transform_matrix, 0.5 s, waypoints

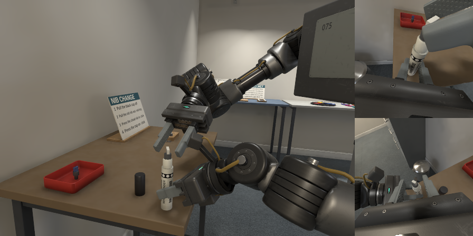R 576 79 144, 49 64 -59, 79 -61 0, 46. L 579 81 43, 69 -53 -50, -61 -80 0, 24. Base. Camera 610 534 300, -11 -98 -19, -99 10 3
right matrix: 0.359 0.792 0.494 0.576 0.465 -0.610 0.641 0.079 0.809 0.000 -0.588 0.144; gripper: 0.046
left matrix: 0.395 -0.606 0.690 0.579 -0.298 -0.795 -0.528 0.081 0.869 0.003 -0.495 0.043; gripper: 0.024
base: 0.000 0.000 0.000

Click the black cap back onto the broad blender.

right matrix: 0.357 0.791 0.496 0.573 0.458 -0.611 0.645 0.024 0.814 -0.003 -0.581 0.139
left matrix: 0.395 -0.606 0.691 0.578 -0.298 -0.795 -0.528 0.081 0.869 0.002 -0.495 0.043; gripper: 0.000
